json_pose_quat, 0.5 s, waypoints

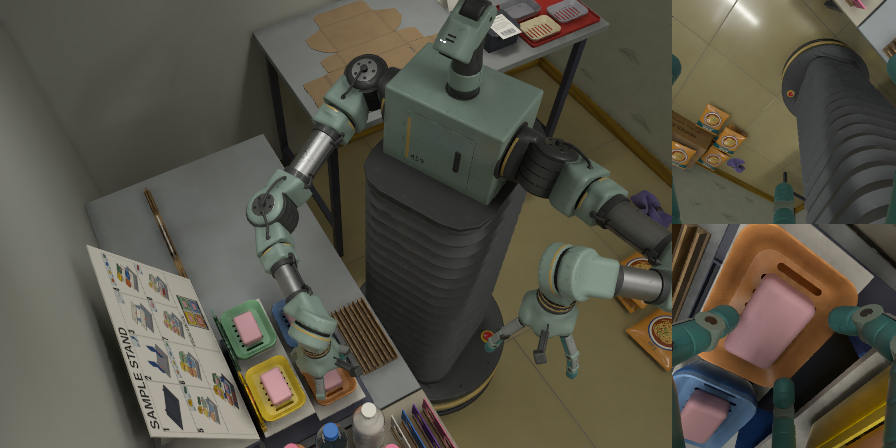R 546 12 113, -2 0 -100, 93 -37 -2, 70, tips 0 -43 147, 37 22 146, -37 21 147. L 343 361 378, 0 0 -100, 72 -70 -1, 142, tips 0 82 147, 71 -41 147, -71 -41 147. Base. Camera 913 393 1419, -44 -37 -82, -60 80 -4
{"right": {"position": [0.546, 0.012, 0.113], "rotation": [0.006, -0.827, -0.561, 0.009], "gripper": 0.070, "thumb": [0.000, -0.043, 0.147], "index": [0.037, 0.022, 0.146], "middle": [-0.037, 0.021, 0.147]}, "left": {"position": [0.343, 0.361, 0.378], "rotation": [0.003, -0.921, -0.390, 0.002], "gripper": 0.142, "thumb": [0.000, 0.082, 0.147], "index": [0.071, -0.041, 0.147], "middle": [-0.071, -0.041, 0.147]}, "base": [0.000, 0.000, 0.000]}

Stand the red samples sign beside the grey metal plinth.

{"right": {"position": [0.543, 0.005, 0.129], "rotation": [0.006, -0.827, -0.562, 0.009], "gripper": 0.059, "thumb": [0.000, -0.034, 0.147], "index": [0.030, 0.018, 0.146], "middle": [-0.029, 0.017, 0.147]}, "left": {"position": [0.343, 0.360, 0.378], "rotation": [0.003, -0.921, -0.390, 0.001]}}
